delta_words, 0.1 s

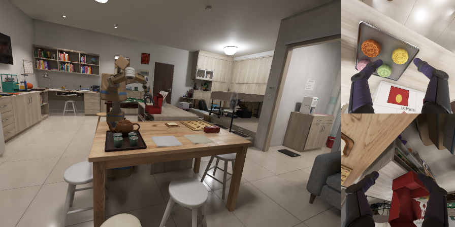R -218 244 1631, 17 90 39, -92 0 40, 89, tips 0 -53 146, 0 53 147. L -337 305 2313, 9 99 11, -77 0 64, 71, tips 0 44 146, 0 -44 146. Base. Camera 386, 2 19 98, 100 -9 0

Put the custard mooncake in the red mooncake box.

R right 0 open 1t500501500i500500500 L down 3 near 1 ccw 2 open 1t500500500i500500500 B500500500
